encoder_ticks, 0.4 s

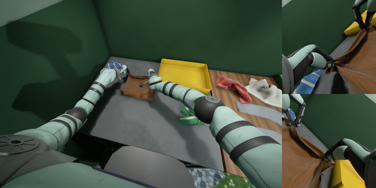R joints 75 2 -83 40 10 -40 109, 659 112 846, 43 20 -88, 86 19 47, 0, tips 12 34 106, 17 42 106, 2 41 106. L joints 33 27 -8 70 59 -36 -7, 662 271 842, 43 -21 -88, -86 19 -47, 0, tips 12 -34 105, 18 -43 106, 3 -41 104. Torso joints 264. Base. Head 14 49. Camera 122 21 1381, 56 16 -81, 25 -97 -2
2900,2072,1106,2507,2163,1596,3282,0,12,34,106,17,42,106,2,41,106,2424,2360,1962,2840,2716,1640,1974,0,12,-34,105,18,-43,106,3,-41,104,264,0,0,2048,2211,2601

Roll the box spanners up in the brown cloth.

2874,2035,1073,2445,2097,1626,3346,0,15,57,98,16,27,98,3,35,103,2419,2353,1942,2791,2752,1698,1901,0,17,-69,85,15,-18,93,4,-32,99,266,0,0,2048,2210,2601
